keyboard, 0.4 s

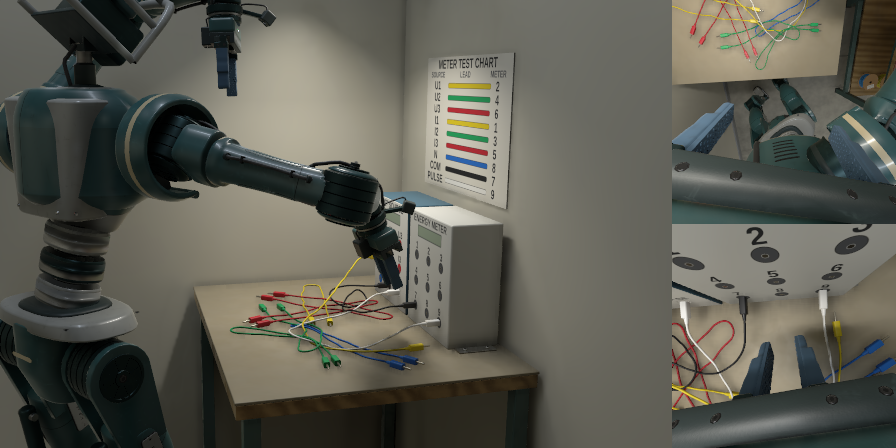R 118 399 1501, 36 92 17, 42 1 -91, 26. L -209 13 1498, 5 99 -14, 1 -14 -99, 110. Base. Camera 520, 0 19 98, 100 -1 0

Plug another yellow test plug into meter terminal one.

R> d20 f46 s72 q2
